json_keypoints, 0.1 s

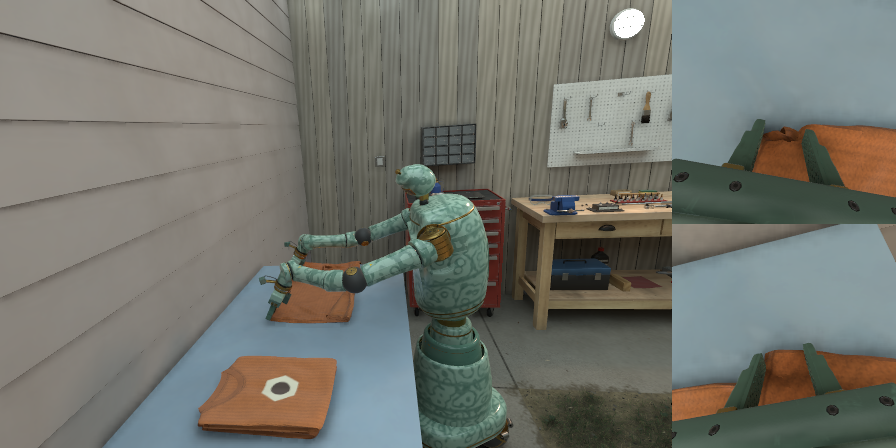R 793 -195 22, 58 0 -81, 1 -100 1, 45. L 752 219 21, 47 1 -88, 0 -100 -1, 45. Base. Camera 269 1466 723, 14 -96 -25, -99 -13 -7
{"right": {"points": [723.0, -194.5, 119.6, 792.8, -162.0, 21.9, 793.5, -227.3, 22.5]}, "left": {"points": [695.7, 217.8, 127.2, 752.0, 186.5, 20.9, 752.1, 251.2, 21.5]}, "base": [0.0, 0.0, 0.000]}

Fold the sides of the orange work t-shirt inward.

{"right": {"points": [722.7, -194.0, 116.7, 792.6, -163.9, 19.1, 793.3, -224.1, 19.6]}, "left": {"points": [696.4, 217.8, 123.3, 752.6, 189.0, 17.1, 752.7, 248.7, 17.7]}}
